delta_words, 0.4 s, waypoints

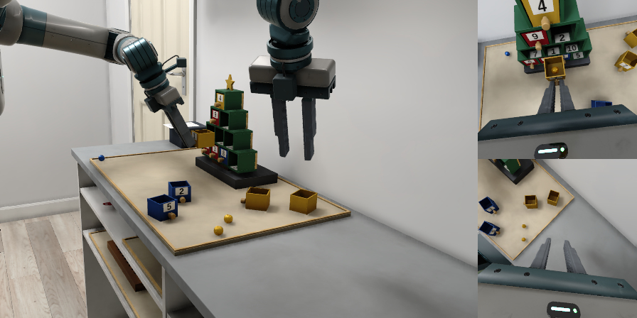R 108 188 763, 16 93 34, 91 0 -42, 34. L -128 274 1173, 43 87 26, 51 1 -86, 11. Base. Camera 395, 1 26 96, 100 -3 0

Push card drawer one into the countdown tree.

R right 0 L right 21 up 1 away 12 tipaway 0 close 11 B500500500
